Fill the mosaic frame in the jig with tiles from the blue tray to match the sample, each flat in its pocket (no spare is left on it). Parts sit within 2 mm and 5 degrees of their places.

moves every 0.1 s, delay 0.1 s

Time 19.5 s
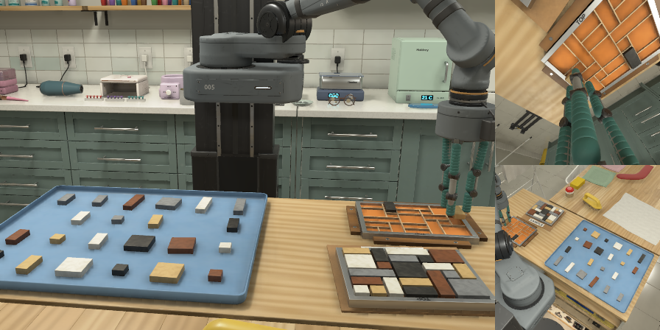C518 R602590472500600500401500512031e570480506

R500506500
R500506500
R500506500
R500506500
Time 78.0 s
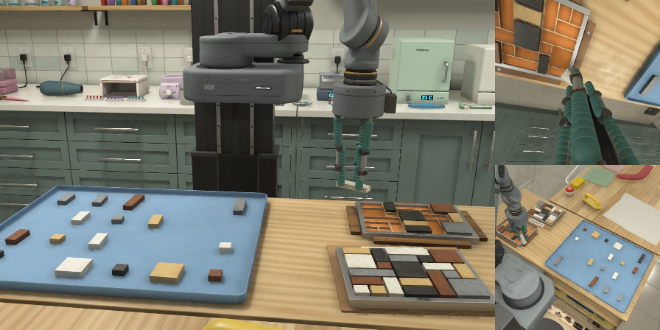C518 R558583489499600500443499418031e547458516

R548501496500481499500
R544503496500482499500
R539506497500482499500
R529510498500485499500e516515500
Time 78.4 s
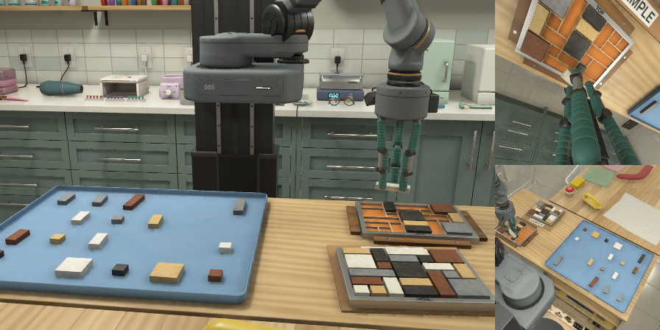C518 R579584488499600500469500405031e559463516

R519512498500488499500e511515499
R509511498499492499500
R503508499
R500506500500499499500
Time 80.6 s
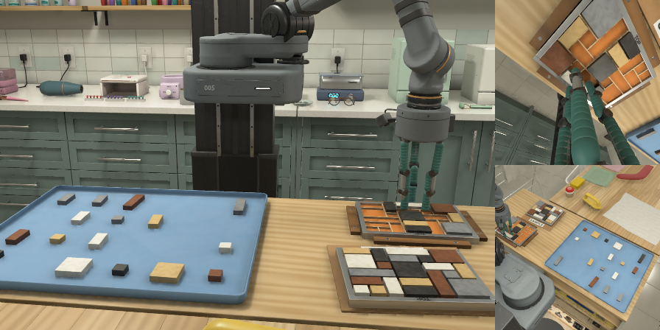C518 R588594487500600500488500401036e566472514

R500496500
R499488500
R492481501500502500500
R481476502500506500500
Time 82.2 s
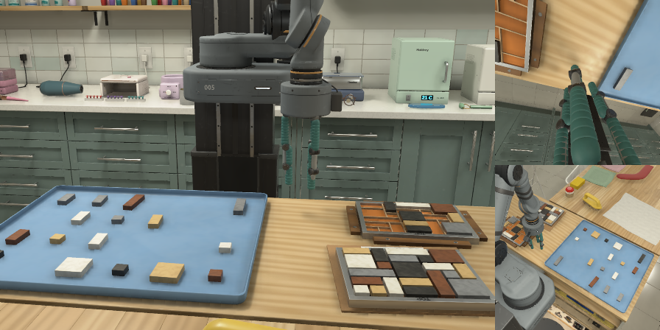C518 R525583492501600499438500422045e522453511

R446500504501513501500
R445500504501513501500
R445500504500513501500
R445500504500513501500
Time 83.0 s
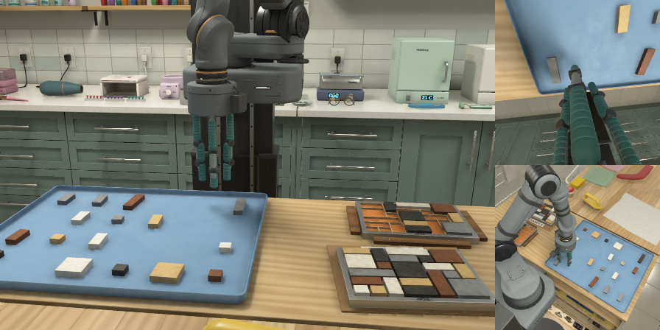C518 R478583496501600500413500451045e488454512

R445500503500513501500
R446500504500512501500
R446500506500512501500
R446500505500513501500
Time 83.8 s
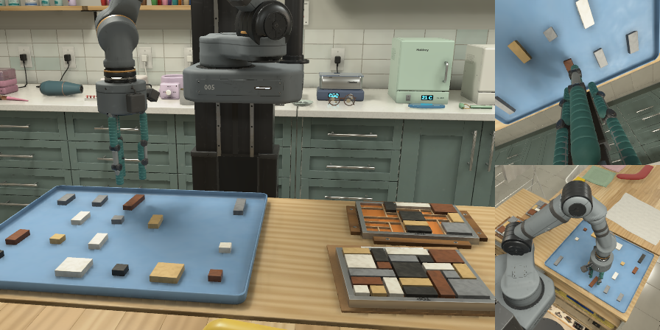C518 R431583499501600500401501488045e457460513

R468512503500512501500
R481514501500510501500
R491512501499507501500
R497508500
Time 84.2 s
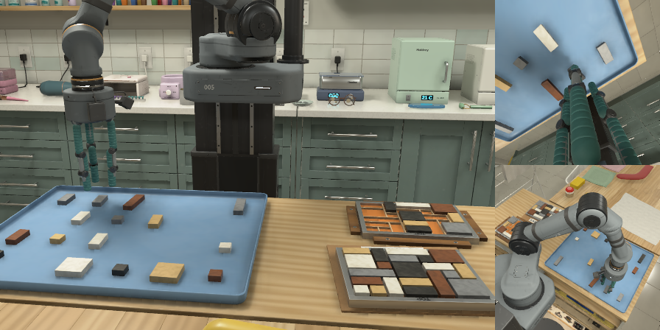C518 R420588500501600501400501504045e449465512

R499504500
hold
hold
hold
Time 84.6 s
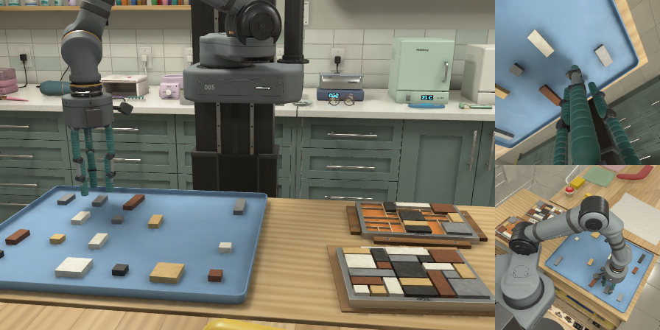C518 R419590500500600500400500506045e448466512

R500504500
R500508500
R500510500
R500509500
R500507500
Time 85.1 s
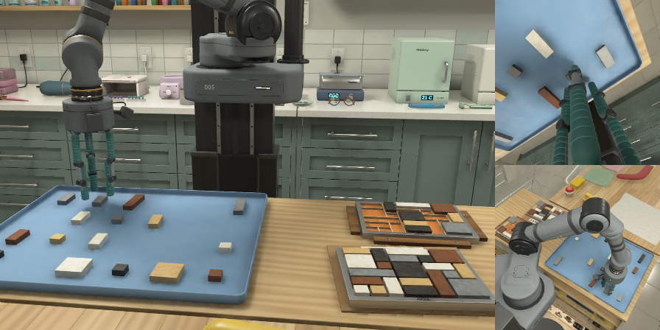C518 R419593500500600500400500506045e447468512

R500504500
hold
R500500500
R500500500500500500460
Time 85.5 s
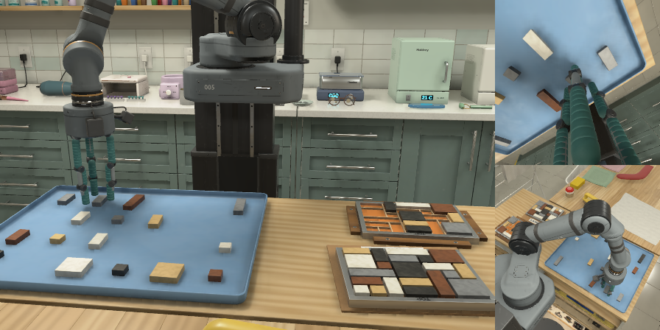C518 R419595500500600500400500506045e446470512

R500500500500500500460
R500500500500500500460
R500500500500500500461
hold
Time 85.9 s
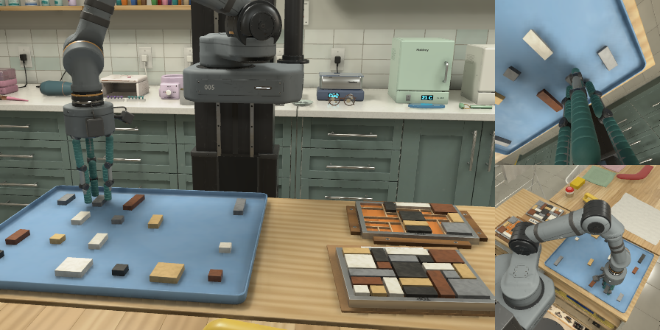C518 R419595500500600500400500506032e446470512

hold
hold
hold
hold
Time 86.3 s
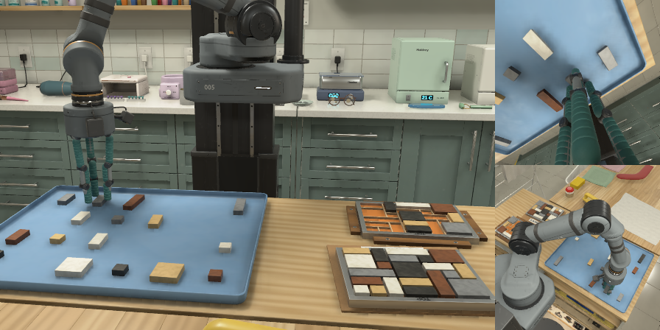C518 R419595500500600500400500506031e446470512

hold
R500491500
R502482500
R513476498500496500500
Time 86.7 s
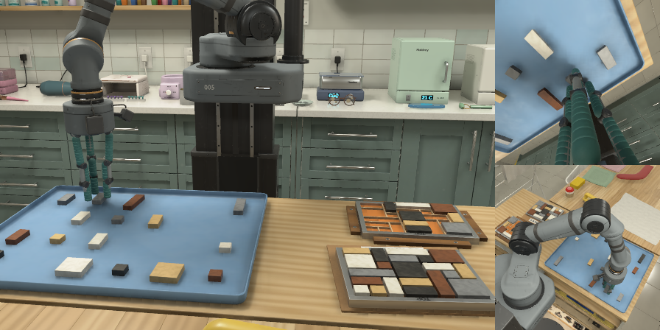C518 R419592500500600500400500506031e447469512

R527476497501491500500
R540481495501488500500
R551489493501487500500
R555496493500486499500
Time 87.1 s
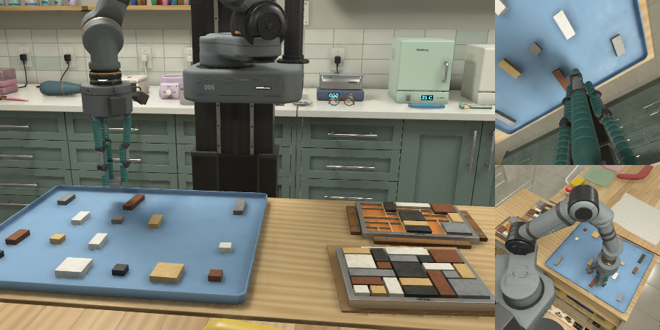C518 R432583499499600500400499492031e458460513

R555499493500486499500
R555500493500487499500
R556500493500487499500e536495497
R556500493500486499500e538498499
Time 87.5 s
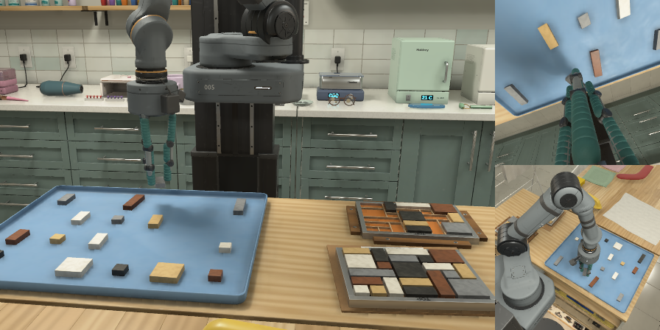C518 R456583496499600500404499472031e473455511

R555500493500486499500e537497498
R556500494500486499500
R556501493500486500500
R555500493500486500500
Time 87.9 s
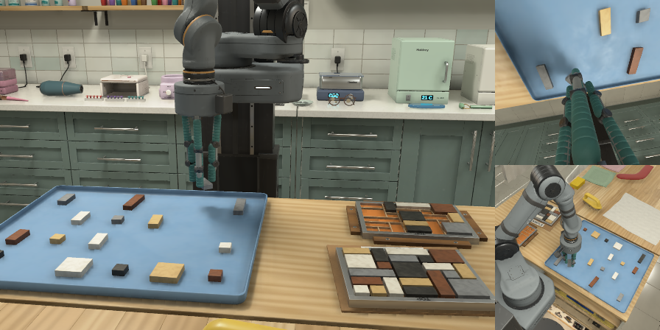C518 R480583493499600500412499453031e490454510

R555500493500487499500
R556500493500487499500
R556500493500486499500
R556500493500486499500
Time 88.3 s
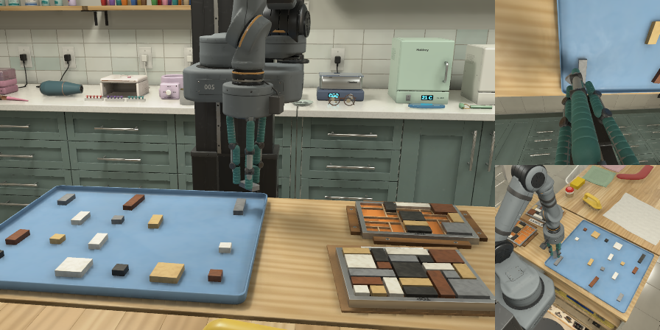C518 R507583490499600500425499433031e512453509

R556500493500486499500
R556500493500486499500
R556500493500486499500e537505506
R556500492500487499500e536507507
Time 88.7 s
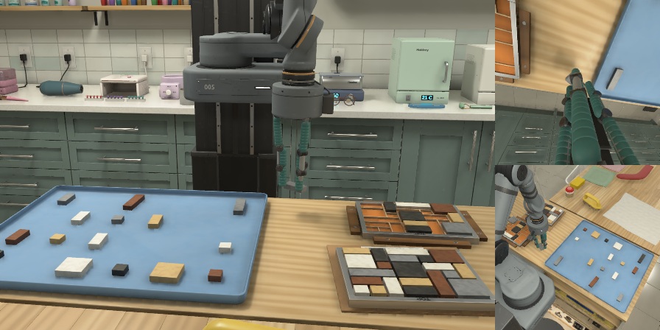C518 R531583488499600500441499419031e530455511

R556500493500486499500
R556500493499486499500
R555501493499486498500
R555500492500487498500
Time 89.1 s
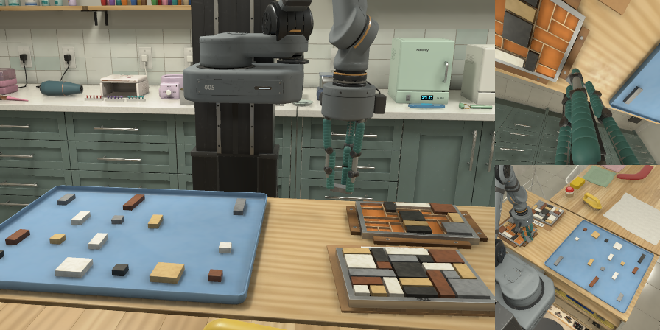C518 R553583485499600500457499410031e542457513

R555501492500487499500
R551503492500486499500
R545505493500486499500
R534508495500488499500
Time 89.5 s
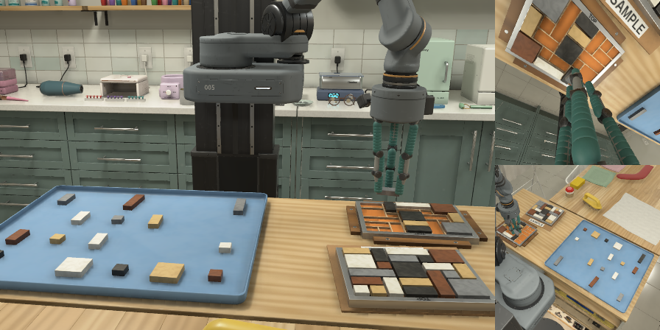C518 R576584483499600500476500403031e555463513

R523511496499491499500
R512512497499495498500
R504510499500498499500
R500507499500499499500
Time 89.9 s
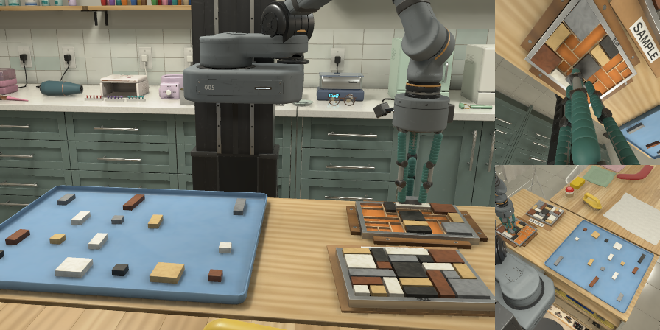C518 R584589482499600500487500401031e562469511

R499504499
hold
hold
hold
R500502500
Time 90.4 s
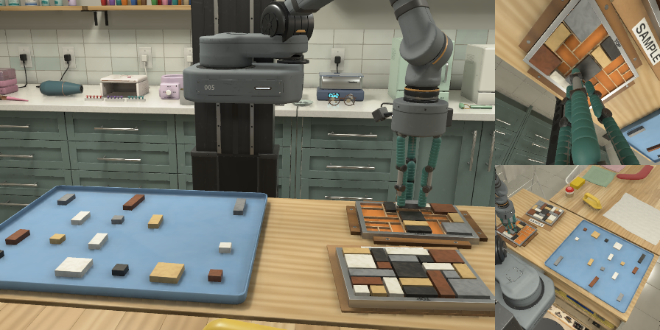C518 R584590482500600500488500401031e562470511

R500505501
R500506501
R500506500
R500505500
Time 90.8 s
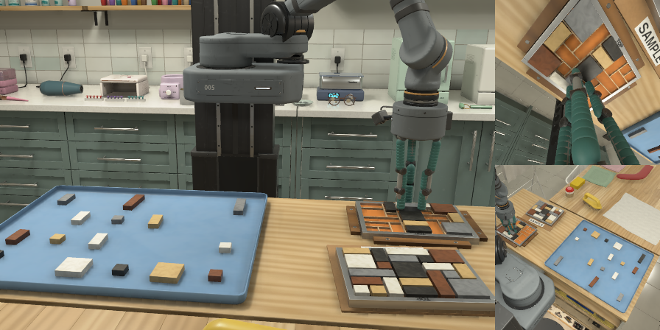C518 R584592482500600500488500401031e563471510

R500504500
R500502500e500504503
hold
hold
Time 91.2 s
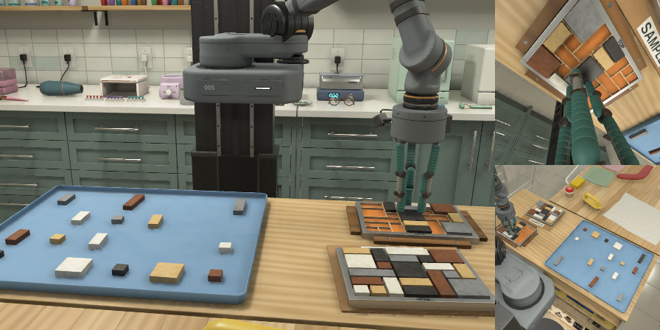C518 R584593482500600500488500401031e563472510

hold
R500501500500500500510
R500501500500500500508
hold
hold
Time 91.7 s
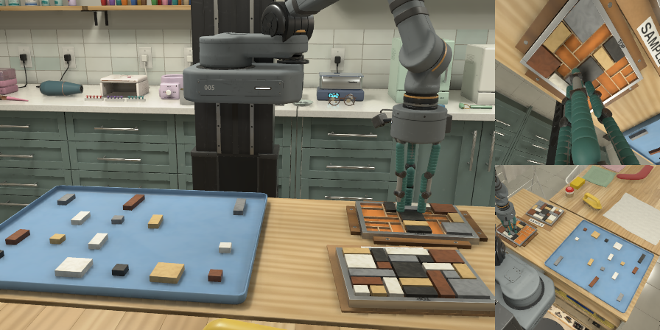C518 R584593482500600500488500401031e563473511

hold
hold
hold
hold
